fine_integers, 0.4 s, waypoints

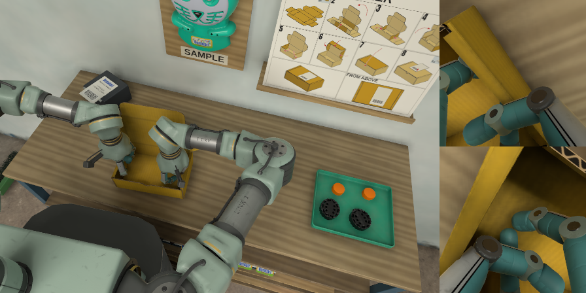R 433 -84 12, 1 -1 -100, -4 100 -1, 19, tips 0 32 93, 8 3 141, -12 2 141. L 428 90 37, 1 5 -100, -2 100 5, 36, tips 0 -32 98, 21 -14 145, -15 -14 147. Base. Camera 13 -274 884, 54 7 -84, 19 -98 4
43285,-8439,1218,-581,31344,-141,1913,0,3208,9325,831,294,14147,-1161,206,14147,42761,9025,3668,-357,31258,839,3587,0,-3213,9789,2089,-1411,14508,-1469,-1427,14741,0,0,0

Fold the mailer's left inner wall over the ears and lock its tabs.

43182,-8953,547,-479,31435,6,2400,0,3059,9564,1216,389,14388,-1518,293,14349,42691,9071,1721,-214,31400,1080,1619,0,-1675,12447,2189,-411,14508,-1169,-327,14341,4,-3,-1
